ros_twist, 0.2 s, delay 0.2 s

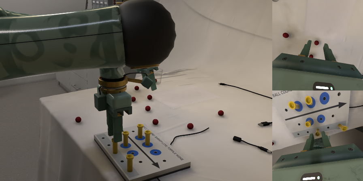R 444 -49 815, 1 0 -100, 13 -99 0, 27. L 687 322 802, 26 4 -96, 13 -99 0, 42. Base. Camera 281 -691 1168, 31 89 -34, 95 -32 0

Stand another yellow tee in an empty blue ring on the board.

right_twist: {linear: {x: -0.002, y: -0.003, z: -0.011}, angular: {x: 0.00, y: 0.00, z: 0.00}}
right_gripper: {position: 0.027}
left_twist: {linear: {x: 0.000, y: 0.000, z: 0.000}, angular: {x: 0.00, y: 0.00, z: 0.00}}
left_gripper: {position: 0.042}
cmd_vel: {linear: {x: 0.000, y: 0.000}, angular: {z: 0.00}}
